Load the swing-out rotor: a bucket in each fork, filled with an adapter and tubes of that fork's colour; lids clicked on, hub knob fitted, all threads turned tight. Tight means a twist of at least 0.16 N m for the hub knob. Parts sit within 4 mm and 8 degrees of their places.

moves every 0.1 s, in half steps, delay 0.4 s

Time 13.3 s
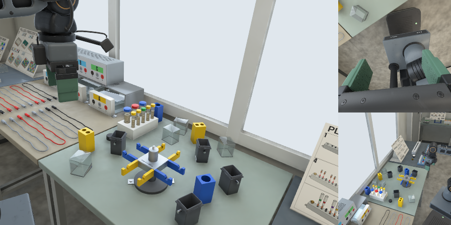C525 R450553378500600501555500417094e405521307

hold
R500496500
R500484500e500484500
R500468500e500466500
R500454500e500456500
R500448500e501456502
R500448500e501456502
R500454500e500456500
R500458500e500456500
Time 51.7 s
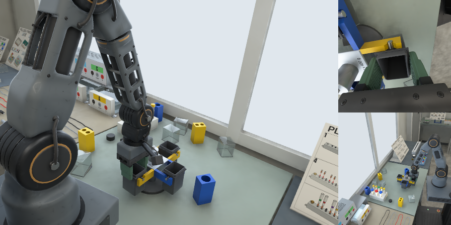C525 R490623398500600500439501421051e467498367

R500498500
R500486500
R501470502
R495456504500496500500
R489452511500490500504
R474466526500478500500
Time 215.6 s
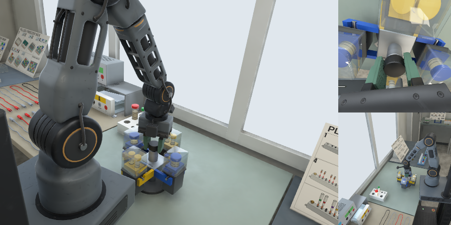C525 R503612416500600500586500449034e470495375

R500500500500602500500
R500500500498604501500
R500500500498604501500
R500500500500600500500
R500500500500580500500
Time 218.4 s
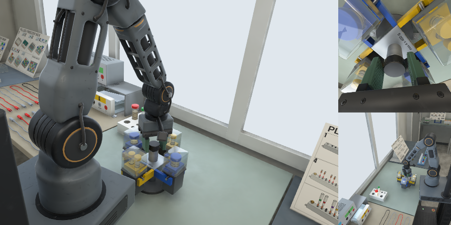C525 R503612416500600501408501461055e470495375

R500486500
R500468500
R499440498
R496418495
R488406487
R484406481
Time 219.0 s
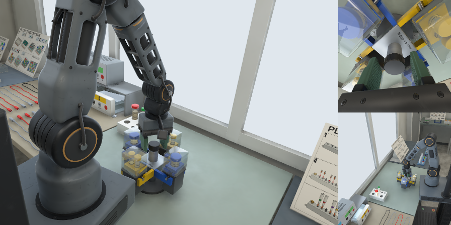C525 R503609416500600501408501461055e468494373

R482418477
R483436479
R488458486
R494474491
R498488496
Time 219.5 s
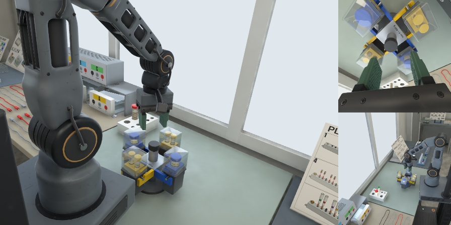C525 R500584411501600501408501461055e453492355

hold
hold
hold
hold
hold
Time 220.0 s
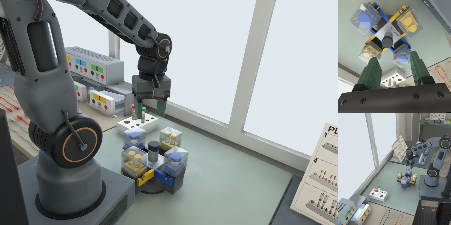C525 R498579410500600501408501461055e448493350

hold
hold
hold
hold
hold
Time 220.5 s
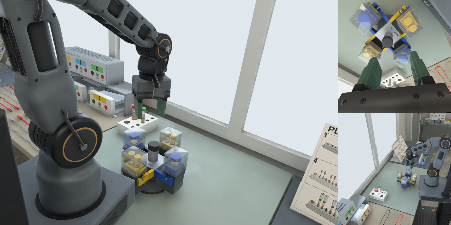C525 R498579410500600501408501461055e449493350

hold
hold
hold
hold
hold
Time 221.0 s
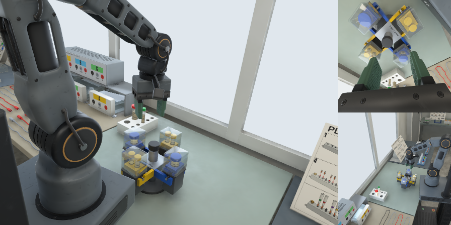C525 R498579410500600501408501461055e449493350

done
